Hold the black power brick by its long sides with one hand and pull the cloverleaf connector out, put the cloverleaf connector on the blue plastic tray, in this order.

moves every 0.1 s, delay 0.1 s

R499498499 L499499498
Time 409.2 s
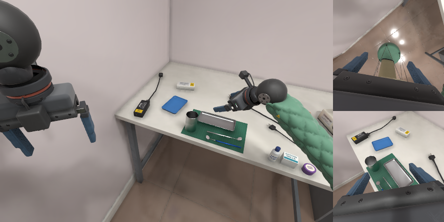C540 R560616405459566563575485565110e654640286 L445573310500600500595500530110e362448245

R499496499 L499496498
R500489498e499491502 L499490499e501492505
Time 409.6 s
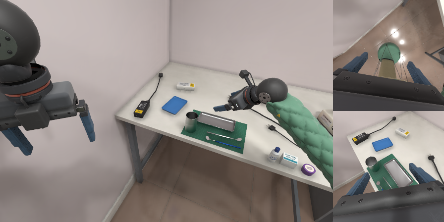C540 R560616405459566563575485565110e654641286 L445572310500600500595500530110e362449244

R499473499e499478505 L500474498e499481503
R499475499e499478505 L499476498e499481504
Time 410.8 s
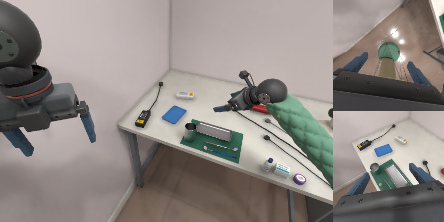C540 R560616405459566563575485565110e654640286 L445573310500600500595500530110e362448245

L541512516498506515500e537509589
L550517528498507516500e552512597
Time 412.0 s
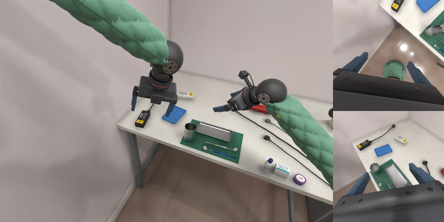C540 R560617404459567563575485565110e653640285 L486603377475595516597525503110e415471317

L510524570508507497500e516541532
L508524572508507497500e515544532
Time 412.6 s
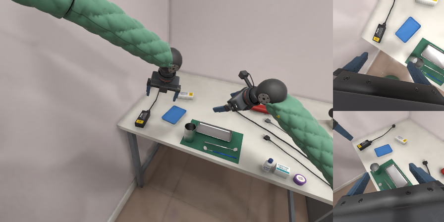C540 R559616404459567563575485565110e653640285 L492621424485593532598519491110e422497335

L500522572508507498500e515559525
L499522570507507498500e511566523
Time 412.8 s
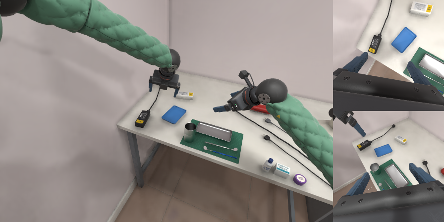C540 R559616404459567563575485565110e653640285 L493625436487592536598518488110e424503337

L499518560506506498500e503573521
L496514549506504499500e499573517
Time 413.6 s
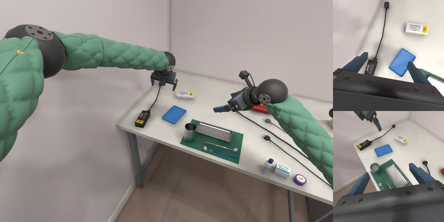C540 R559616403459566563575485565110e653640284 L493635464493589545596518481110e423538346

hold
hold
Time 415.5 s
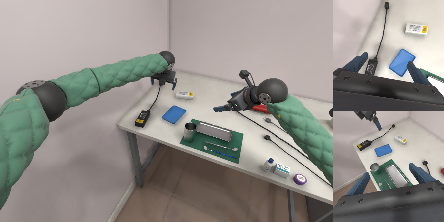C540 R559616403459566563575485565110e653640285 L493634464493589545596518480110e413574344

Le520542494
Le522540493
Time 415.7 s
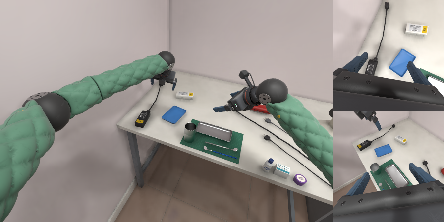C540 R559616403459566563575485565110e653640284 L493634464493589545597517481110e414583342

Le524536493
Le527534493
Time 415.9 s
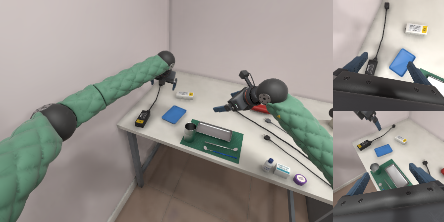C540 R560616403459566563575485565110e653640285 L492634464493589545597517480110e418595340

Le530532492
Le531530492
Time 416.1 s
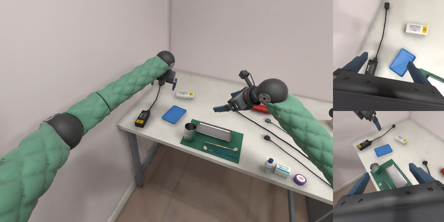C540 R559616403459566563575485565110e653640285 L493634464493589544597517480110e420599339

Le533527492
L500498499e535524492
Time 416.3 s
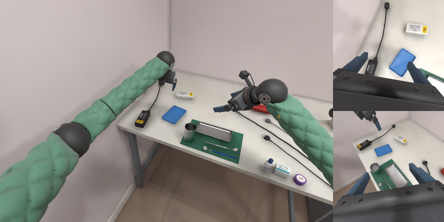C540 R559616403459566563575485565110e653640285 L492634464493589544597517480110e427609335

Le537521492
Le537518492
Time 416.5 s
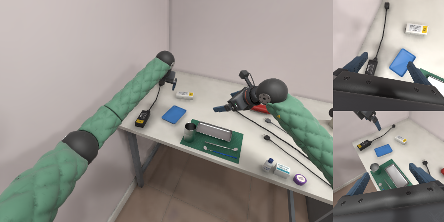C540 R559616403459566563575485565110e653640285 L492634464493589544597517480110e430613334

Le538515491
Le539512492
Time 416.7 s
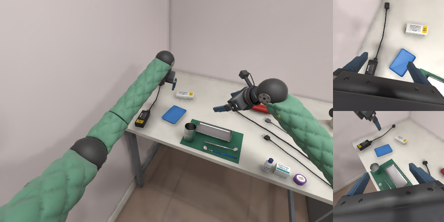C540 R559616403459566563575485565110e653640285 L492634464493589544597517480110e437618332

L501498498e534508494
Le520500498
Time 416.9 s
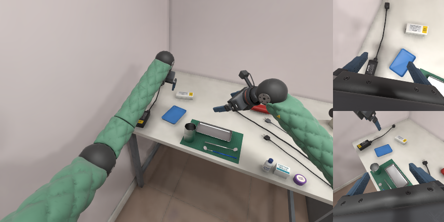C540 R559616403459566563575485565110e653640285 L492635464493589544597517480110e446623329

hold
hold
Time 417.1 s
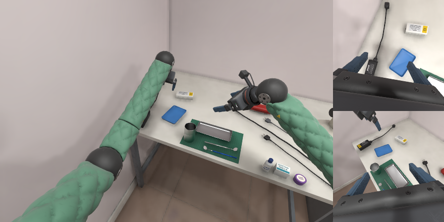C540 R559616403459566563575485565110e653640285 L492635464493589544597517480110e447624328

hold
hold
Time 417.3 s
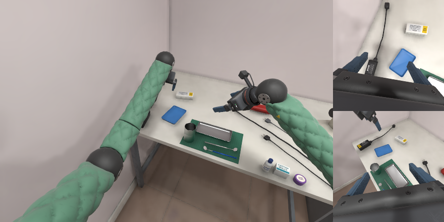C540 R559616403459566563575485565110e653640285 L492635464493589545596518481110e448624328

R492502505497503500460 L494502493499500499470e493498502
R482506512494505500460 L487507487498501497500e481503500
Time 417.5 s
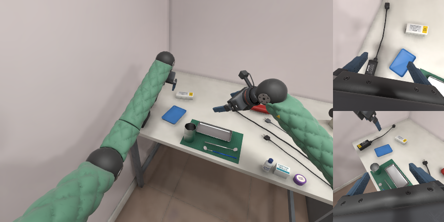C540 R559616403459566563575485565110e653640285 L492635464493589545596518481110e448624328

R473510519491508500460e484495543 L479513483497502496500e477511494
R468513523488510500460 L476515480497502495500
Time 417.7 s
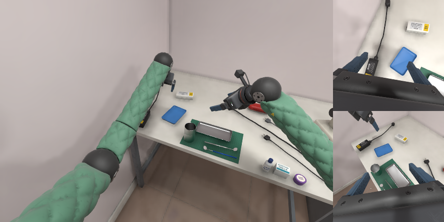C540 R555618406461569561577488562100e650640291 L489636462494590544597516480110e442626328

R466515525487511500472 L474518477498502495500
R463515525486512500500 L473518476499502495500
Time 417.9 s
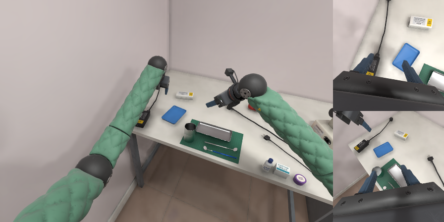C540 R549621412466575557582493557059e645639302 L485640458498591542597512478080e437631324

R461515526486512500500e453505552 L472520476500503495500
R462515526487512500500e452503548 L473521477501503495500
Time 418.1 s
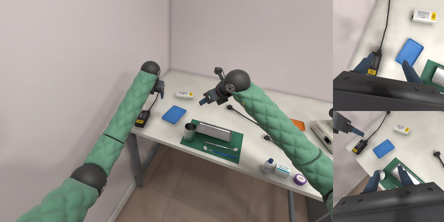C540 R541625417471581552587499550050e636642312 L479645452502591541597508477080e433637319

R462515526487512500500e446506544 L473523478502502495500
R461515526486512499500e447501542 L473524479503502495500
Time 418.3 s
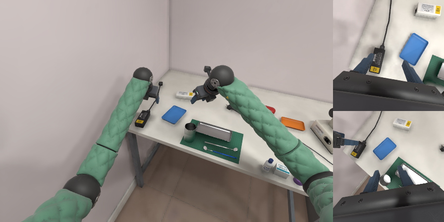C540 R533629424476586545591504541050e626642323 L473650447507591542597505474080e428644313

R460515527486513499500e459484545 L474526483505502496500
R460515527487513499500e467474545 L477529487505502496500
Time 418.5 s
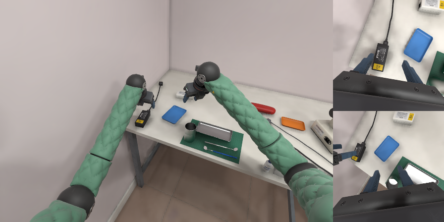C540 R525633430480590538594508532050e615643331 L468655443510589544596502473080e424650307

R462515527487513499500e467473543 L485526493504501498500
R461516527487513499500e457479540 L493519498502500499500
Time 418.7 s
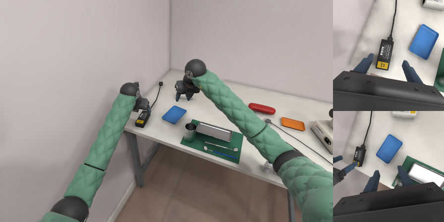C540 R516637436484594530597509522050e609637341 L463662440514587547596500472080e420655300

R462515527487512499500e455479536 L498509501
R461516526487512499500e450480533 L499502500
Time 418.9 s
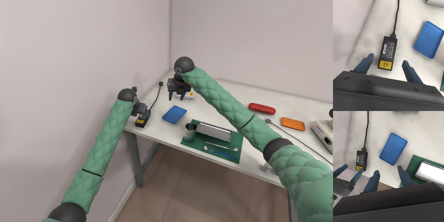C540 R508641442488597522599510511050e601632349 L462666440514586548596500472080e420657298

R461515526488512499500
R461517524488512498500
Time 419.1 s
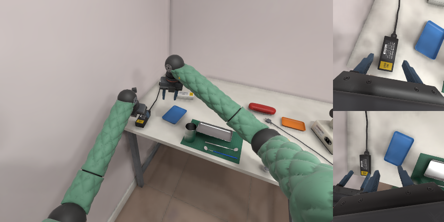C540 R499645448490599513600509501050e591627356 L461668440514586548596500472080e419657297

R461518524488512498500
R461521524488512498500
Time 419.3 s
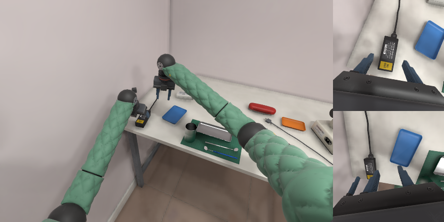C540 R491649454493600504599508491050e578625361 L462667440514586548596500472080e420657297

R464525521488511498500
R467528518489510498500
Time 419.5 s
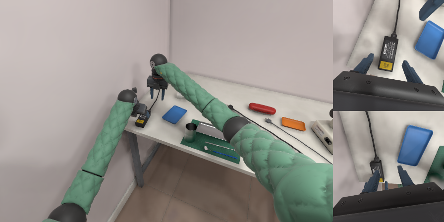C540 R483654459494600494598505481050e564621365 L462667440514586548596500472080e420657297

R475526511493507499500
R486521504
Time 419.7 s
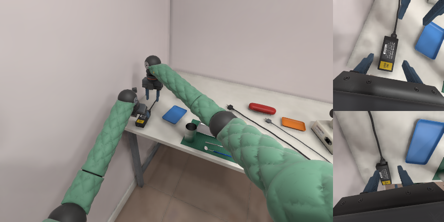C540 R475660464495599485596501473050e551616368 L462667440514586548596500472080e420657297

R495512500
R499503498501500500500
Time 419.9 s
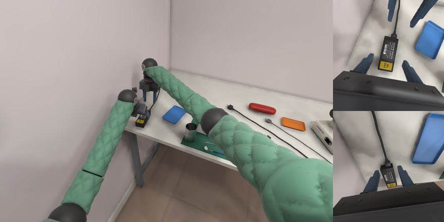C540 R472665465495598483596500471050e546615368 L462667440514586548596500472080e421657297

hold
hold
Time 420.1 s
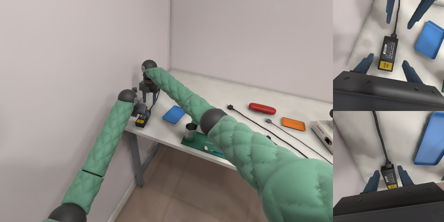C540 R472666465495598483596500471050e546615368 L462667440514586548596500472080e420657297

R499499499
hold
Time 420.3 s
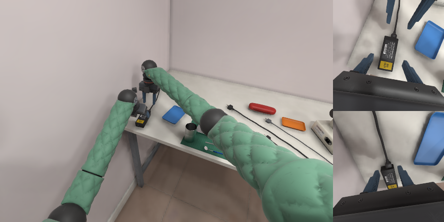C540 R472666465495599483596500471050e545615368 L462667440514586548596500472080e420657297

hold
R500498498 L501498498
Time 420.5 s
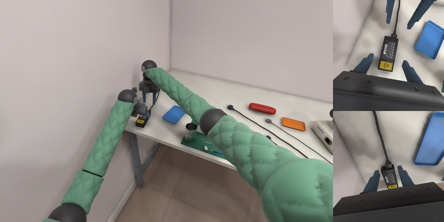C540 R472666465495599484596500471050e545615368 L462667440514586548596500472080e420657297

hold
hold
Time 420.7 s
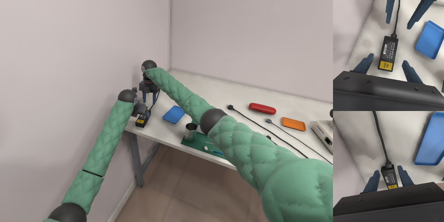C540 R472666465495599484596500471050e545615368 L462667440514586548596500472080e420657297

hold
R499508497 L500508502
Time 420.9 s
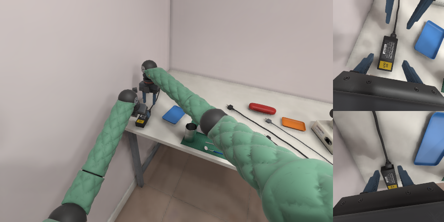C540 R472666465495599484596500471050e545615368 L463667440514586548596500472080e420657297

R499519495 L501518506
R499524493500499500500 L502522508
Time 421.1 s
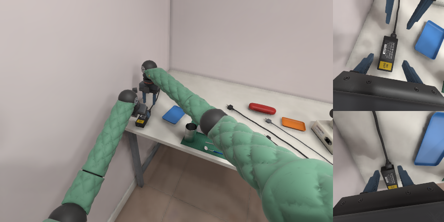C540 R472668465495599484596500471050e545616368 L463669441514586548596500472080e421657297

R498521494e482503497 L502520508
R498519494 L502517507
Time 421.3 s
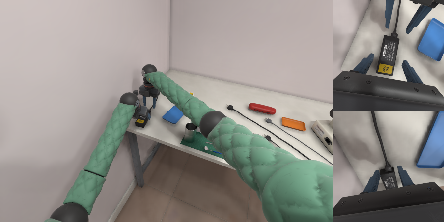C540 R472674464495599483596500472050e545618367 L463674443514587548596500472080e422657297

R498515494 L502512506
R499509496 L502507504
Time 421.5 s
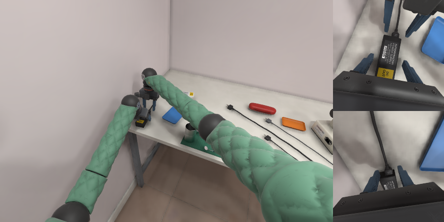C540 R471678463495598483596500472050e544620365 L464679444514587548596500472080e423657298

R499505497 L501504503
R499501497 L500501501
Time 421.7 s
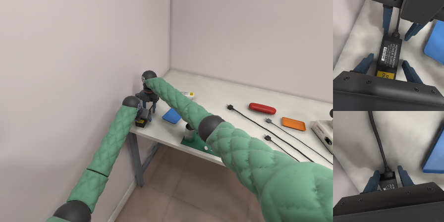C540 R471681462495598483596500472050e544621365 L464681446514587548596500472080e424656298

hold
hold
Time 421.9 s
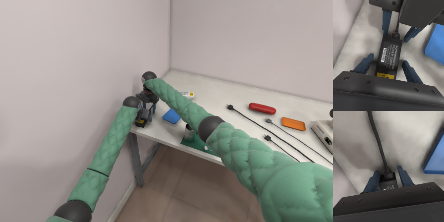C540 R471682462495599484596500472050e544621364 L464681446514586548596500472080e424656299

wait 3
L498498499
hold
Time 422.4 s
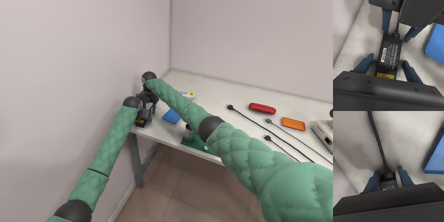C540 R471682462495599484596500472050e544621364 L464681446514586548596500472080e424656299

L499498498
hold
hold
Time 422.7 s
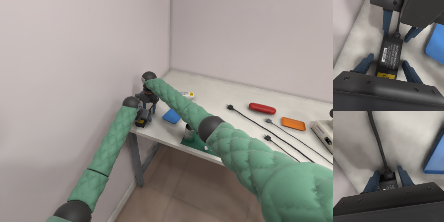C540 R471682462495599484596500472050e544621364 L464681446514586548596500472080e424656299

R500498498500500500460 L500498499500500500460
R500498498500500500460 L500498499500500500460
R500498499500500500460 L499498499500500500460
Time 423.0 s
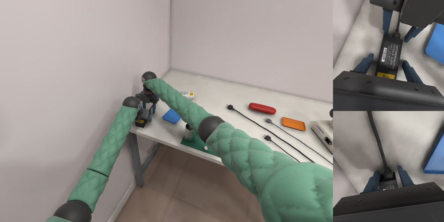C540 R471682462495599483596500472050e544621364 L464681446514587548596500472080e424656299

R499498499500500500460 L499498499500500500460
R499498498500500500475 L499498499500500500460
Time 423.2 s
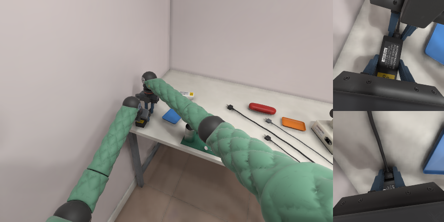C540 R471682462495598483596500472022e544621364 L464681446514587548596500472052e424656299

L500498499500500500490
R500498498 L500498499500500500490
R500498500 L500498499500500500490
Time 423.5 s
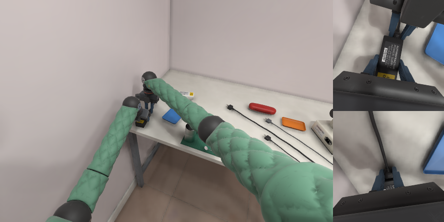C540 R471682462495598483596500472022e544621365 L464681446514587548596500472052e424656299

R501498503
R502498506
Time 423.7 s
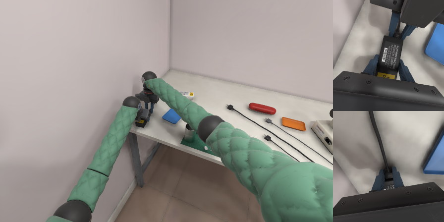C540 R471682463495598483596500472022e543620365 L464681447514587548596500472052e424656299

R504498509
R505498513
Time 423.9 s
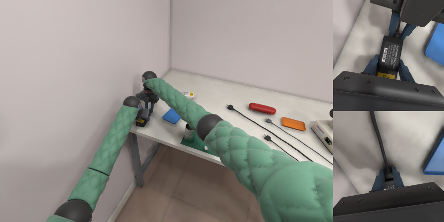C540 R471682463495598482596500473022e542620365 L464681447514586548596500472052e424656299

R506497515
R506497515
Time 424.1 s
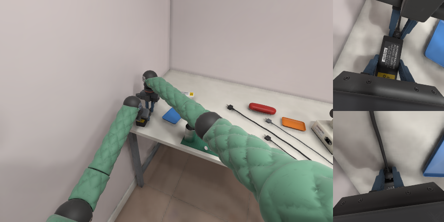C540 R472682467495598482596500472022e539616367 L464681447514586549596500472052e424656299

R503496509 L498498496
R503492506
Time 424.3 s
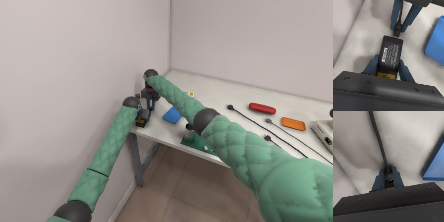C540 R473682469495598483596500472022e538614367 L464681446514586548596500472052e424656298

R503487504
R502485502
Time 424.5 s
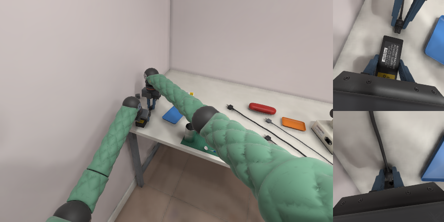C540 R474680471495598483596500472022e538612369 L464681446514586548596500471052e424656298

R500486500
R499490498
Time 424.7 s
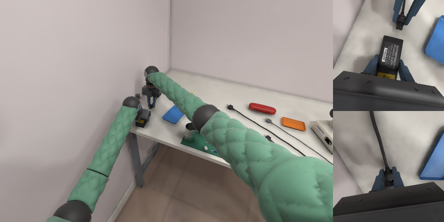C540 R474677472495598483596500472022e538611369 L464681446514586548596500472052e424656298

hold
hold
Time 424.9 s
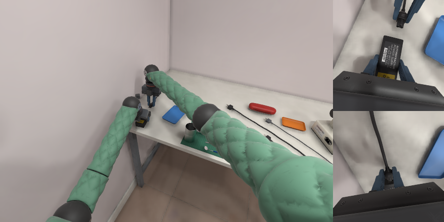C540 R474676472495598483596500472022e538611369 L464681446514586548596500472052e424656298

hold
R507493495500498500500 L499498499500500500528
R516488492500494500500
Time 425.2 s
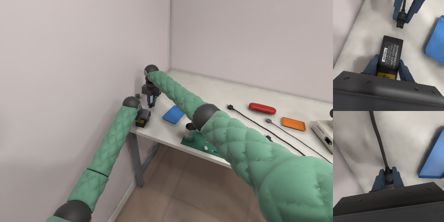C540 R474676472495598483596500472022e538611369 L464681446514586548596500472052e424656298

R526487488500491501500
R533488484500489500500 L500498498
